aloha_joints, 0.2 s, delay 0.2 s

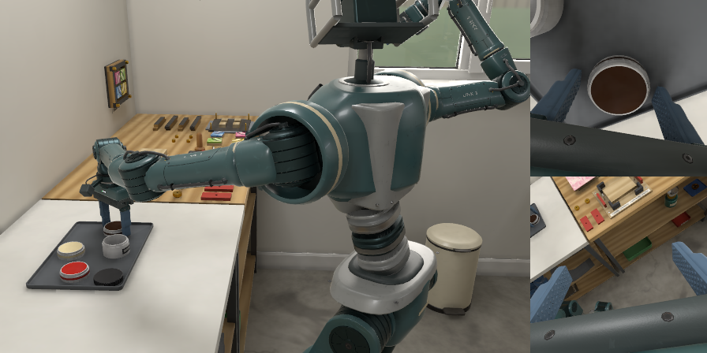R joints 87 133 -29 114 -43 93 -5, 182 -443 470, 72 19 -67, 20 -98 -6, 110. L joints 73 18 -77 47 -107 85 113, 611 186 20, 0 1 -100, 100 -8 0, 78. Torso joints 428. Base. Camera -408 942 633, 54 -76 -36, -81 -59 1
[1.283, 0.316, -1.351, 0.820, -1.863, 1.482, 1.979, 0.71, 1.522, 2.314, -0.511, 1.986, -0.751, 1.621, -0.086, 1.00, 0.428, 0.000, 0.000, 0.000]

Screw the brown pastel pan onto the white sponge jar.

[1.284, 0.314, -1.351, 0.813, -1.863, 1.482, 1.974, 0.49, 1.522, 2.314, -0.511, 1.986, -0.751, 1.621, -0.086, 1.00, 0.428, 0.000, 0.000, 0.000]
